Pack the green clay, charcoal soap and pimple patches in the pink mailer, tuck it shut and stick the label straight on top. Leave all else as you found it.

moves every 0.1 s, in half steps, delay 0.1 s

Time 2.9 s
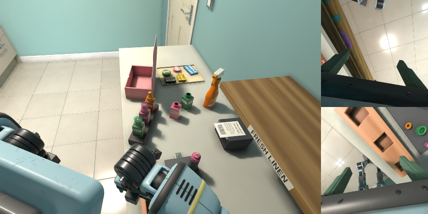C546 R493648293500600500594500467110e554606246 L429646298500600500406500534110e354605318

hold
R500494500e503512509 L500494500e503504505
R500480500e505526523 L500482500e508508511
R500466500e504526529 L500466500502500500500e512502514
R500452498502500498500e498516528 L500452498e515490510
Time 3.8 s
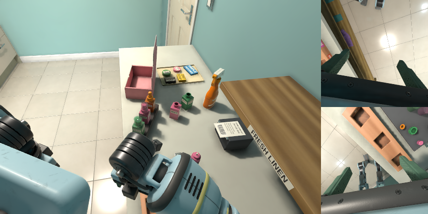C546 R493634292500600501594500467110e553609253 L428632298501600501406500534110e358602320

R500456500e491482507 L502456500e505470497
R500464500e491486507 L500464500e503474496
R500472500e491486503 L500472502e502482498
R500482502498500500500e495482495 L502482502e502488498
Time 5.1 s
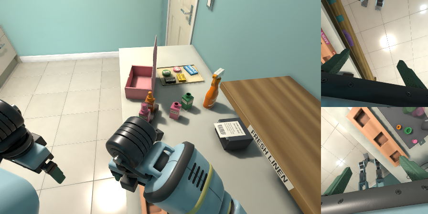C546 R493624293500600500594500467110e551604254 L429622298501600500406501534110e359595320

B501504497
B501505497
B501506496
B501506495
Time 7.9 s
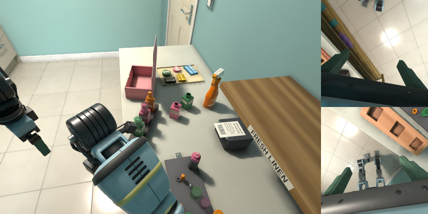C546 R472624301499600500584501446110e519604250 L410622321501600500417501555110e347595359

B505530478
B505530478
B505531478
R498500500 B505532478
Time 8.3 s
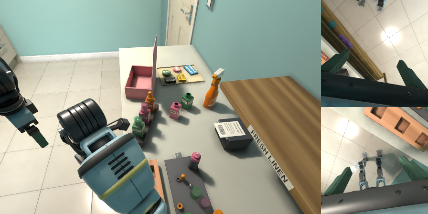C546 R467624304499600500580501440110e510604250 L406622329501600500420501560110e346595370

B505533477
B505533476
B505534475
B505534475
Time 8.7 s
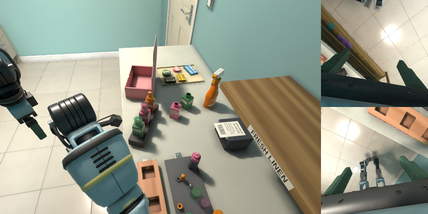C546 R461624308499600500576501435110e500604251 L402622337501600500425501566110e345595382

B506535475
B506536475
B506536474
B506536474
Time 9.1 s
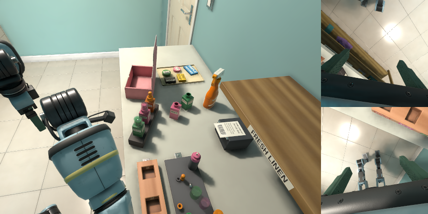C546 R455624313499600500571501429110e490604253 L399622346500600500430501571110e345595395

B506537473
B506538473
B506538473
B506539473
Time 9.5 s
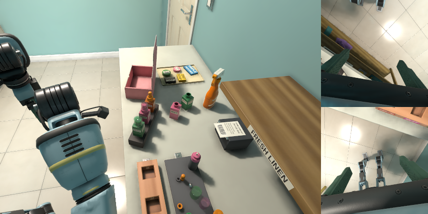C546 R449624318499600500565501424110e479604256 L396622355500600500436501577110e346595409

B506539472
B506539472
B506539472
B506540471
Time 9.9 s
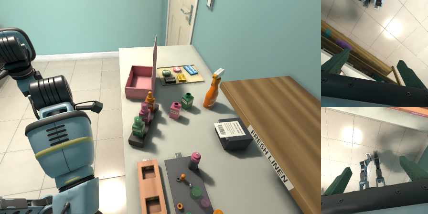C546 R443624324499600500558501419110e468604259 L393622366500600499443501582110e349595424

B507541471
B507541471
B507541471
B507541470
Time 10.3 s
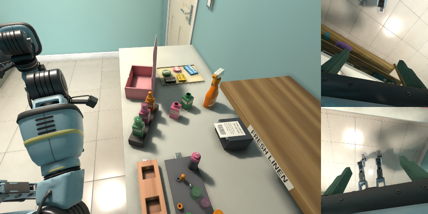C546 R438624331499600500551501414110e457604264 L392622377500600499450501587110e352595438

B506541470
B506541470
B507541471
B507542471
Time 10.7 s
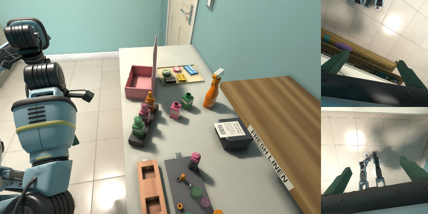C546 R433624338499600501543501410110e446604270 L391622388500600499458501591110e358595453

B507542470
B507542470
B507542470
B507542470
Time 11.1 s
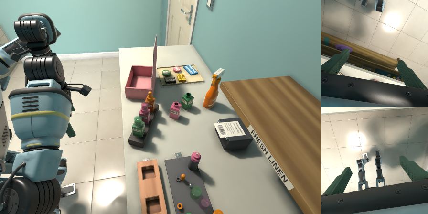C546 R429624347499600501535501406110e436604277 L392622400500600499466501594110e364595467

B507542470
B507541470
B506541470
B506542470
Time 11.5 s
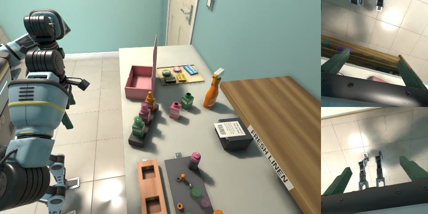C546 R426624355500600501526501403110e426604285 L394622412500600499475501597110e372595481

B507542470
B507542470
B507541470
B507541471
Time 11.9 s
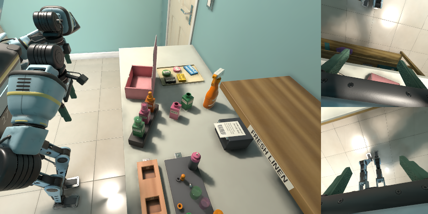C546 R423624363500600501517501401110e417604294 L396622423500600499484501599110e381595494

B507541471
B506541471
B506540471
B506540471
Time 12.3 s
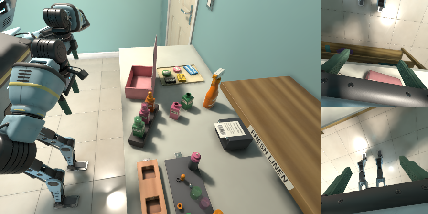C546 R421624372500600501508501400110e410604304 L400622433500600499493501600110e391595506

B507540471
B507539472
B506539473
B506539473
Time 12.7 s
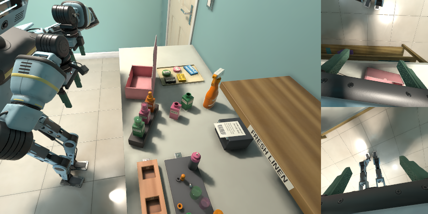C546 R420624380500600501500501400110e403604313 L404622443500600499501501600110e402595516

B506538472
B506537472
B506537473
B506537474
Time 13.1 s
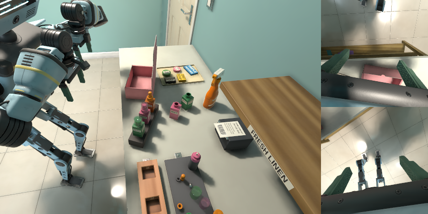C546 R420624389500600501491501400110e397604323 L409622453500600499510501600110e413595525

B506537474
B506536474
B505535475
B505535476
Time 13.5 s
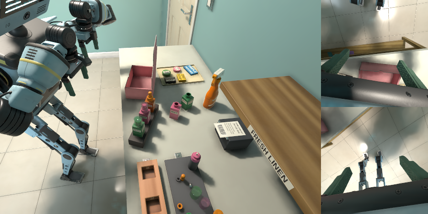C546 R421624396500600501484501401110e392604333 L415622461500600499517501598110e424595533

B505534476
B505533476
B505533476
B505532477
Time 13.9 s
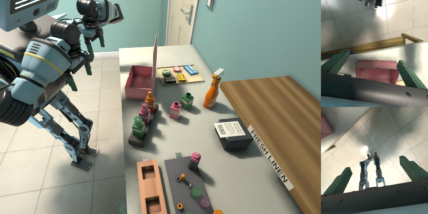C546 R421624404500600501476501403110e388604343 L420622469500600499525501597110e435595540

B505532477
B505531478
B505530479
B505529479
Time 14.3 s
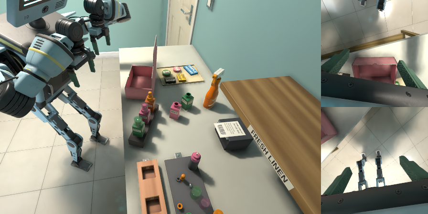C546 R423624410500600501470501405110e386604352 L426622475500600499531501595110e445595546

B504529479
B504528480
B504527481
B504526481
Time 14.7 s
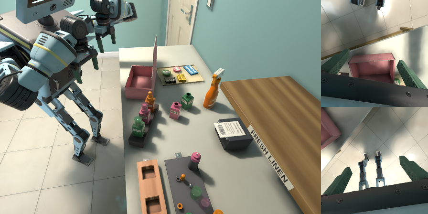C546 R424624416500600501464501407110e384604360 L432622481500600499537501593110e455595550

B504525482
B504524483
B504524483
B503523483
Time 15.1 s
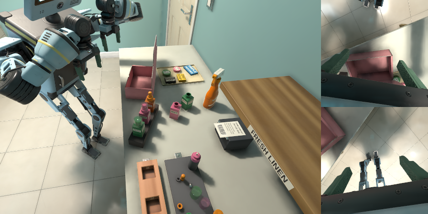C546 R426624421500600501459501409110e382604367 L437622485500600499542501591110e464595553

B503522484
B503521485
B503520486
B503519487
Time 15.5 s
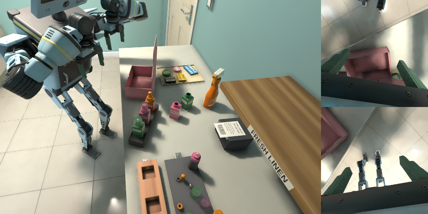C546 R428624426500600501454501411110e381604374 L442622489500600499546501589110e472595555

B503518487
B503517488
B502516488
B502516489
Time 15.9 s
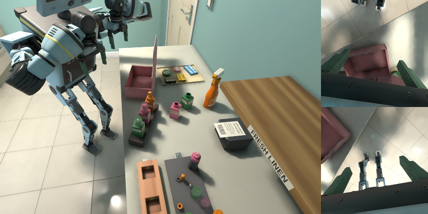C546 R429624429500600501451501413110e381604379 L446622492500600499550501587110e479595557

B502515490
B502513491
B502512491
B502511491
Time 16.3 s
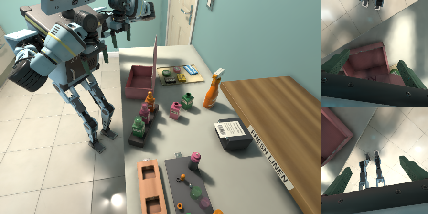C546 R431624432500600501448501414110e381604384 L449622495500600499553501585110e484595558

B501510492
B501509494
B501509495
B501508495
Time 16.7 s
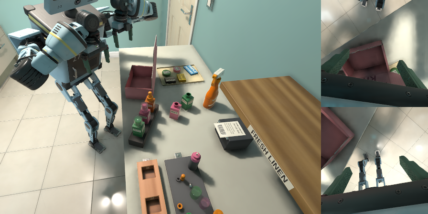C546 R432624434500600501446501416110e381604387 L452622496500600499555501584110e488595559

B501506495
B501505496
B501504497
B500503498
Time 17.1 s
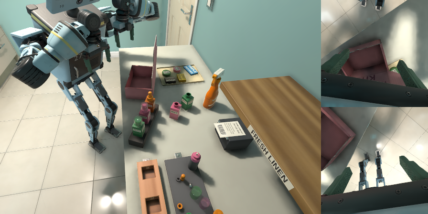C546 R432624435500600501445501416110e381604389 L453622497500600499556501583110e491595560

hold
hold
hold
hold
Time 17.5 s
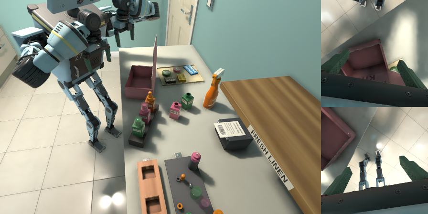C546 R432624436500600501445501417110e381604390 L454622497500600499556501583110e491595560

hold
hold
hold
hold
R497500493505500507500 L508508511500504500500e503500523
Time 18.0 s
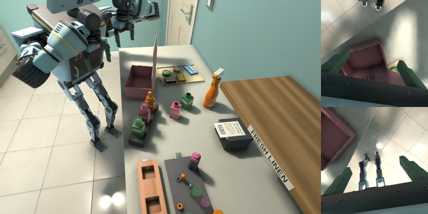C546 R432624436500600501445501417110e381604389 L454622497500600499556501583110e491595560

R494500485511500518500 L520520525498510500500e502496551
R491500480521500532500 L540532543494518499500e501498587
R490496472526500538500e484458502 L556542557492528499467e497506611
R494498448511500518500e462452494 L573550564490538498500e494534618
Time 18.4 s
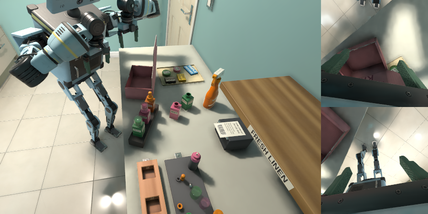C546 R431624432483598512445501417110e380602389 L460627504500600497564503577110e492595570

R499500427494500489460e442458485 L584554561488546498500e489554614
R502502419480500471460e428468481 L590556556488550496500
R503500426477500464460e425468484 L595554551489550494500
R503500444484500475460e441474491 L600556546489550494500
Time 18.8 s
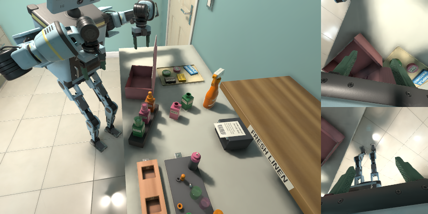C546 R431624417492599506445501417084e369593387 L478639516500599488586507551077e489605595

R500500462492500489460e468484497 L603556538489548494500
R501500480496500497467e490498498 L605558526491546493500
R501498492 L607560514491542493500
L604564498491536493500
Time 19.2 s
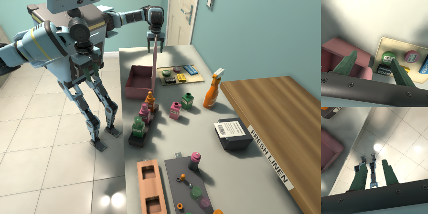C546 R431624410500600500445501416030e360590385 L501651523498598480598505518077e484614608

L596564478491532493500
L572562454493526493500
L544556438495520495500
L518544446499512496500
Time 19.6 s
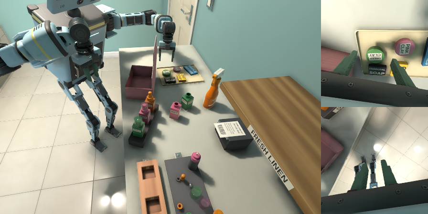C546 R431624410500600500445500416030e361590385 L519665518498597475600502496077e487620603

L503532466
L497516483498502498500
L497504493
hold
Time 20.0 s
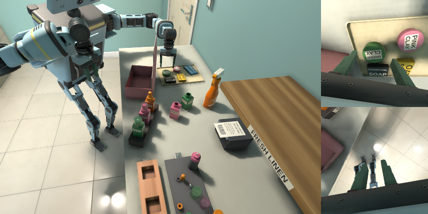C546 R431624410500600500445500416030e361590385 L520670512498597474600500492077e489623597

hold
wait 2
L499512492
L500524484
L501538482e504506484
